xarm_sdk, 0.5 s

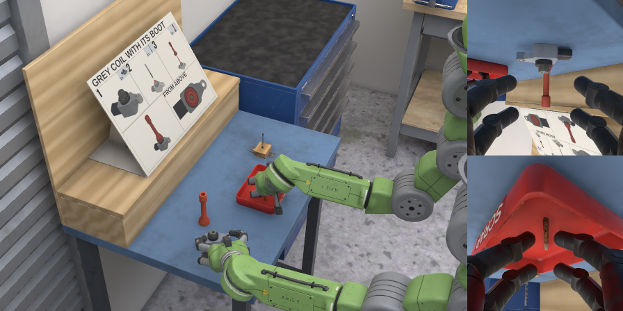R 517 -366 39, 28 -58 -76, 90 43 0, 17, tips 18 -17 147, 18 17 146, -18 16 146, -18 -16 146. L 580 -82 94, 40 -77 -50, 89 46 0, 55, tips 19 35 147, 18 -36 146, -18 -35 146, -18 35 146. Camera 315 924 1241, 17 -75 -64, -98 -22 0
right.set_servo_cartesian([516.7, -366.1, 39.3, -179.9, 40.2, 115.7])
right.set_gripper_position(115)
right.move_thumb(18.4, -16.6, 146.7)
right.move_index(18.4, 16.6, 146.3)
right.move_middle(-18.4, 16.2, 146.3)
right.move_ring(-18.4, -16.3, 146.1)
left.set_servo_cartesian([579.7, -82.3, 93.8, -179.8, 59.8, 117.5])
left.set_gripper_position(369)
left.move_thumb(18.8, 35.2, 146.6)
left.move_index(18.4, -35.6, 146.2)
left.move_middle(-18.4, -35.3, 146.3)
left.move_ring(-18.4, 35.2, 146.3)

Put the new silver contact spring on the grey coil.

right.set_servo_cartesian([523.4, -399.6, 82.7, -180.3, 34.8, 115.4])
right.set_gripper_position(160)
right.move_thumb(18.3, -19.5, 146.7)
right.move_index(18.4, 20.1, 146.2)
right.move_middle(-18.4, 19.2, 146.3)
right.move_ring(-18.4, -20.0, 146.1)
left.set_servo_cartesian([579.5, -82.3, 94.0, -179.9, 59.8, 117.5])
left.set_gripper_position(372)
left.move_thumb(18.0, 35.5, 146.7)
left.move_index(18.4, -36.2, 146.4)
left.move_middle(-18.4, -36.2, 146.4)
left.move_ring(-18.4, 36.1, 146.4)
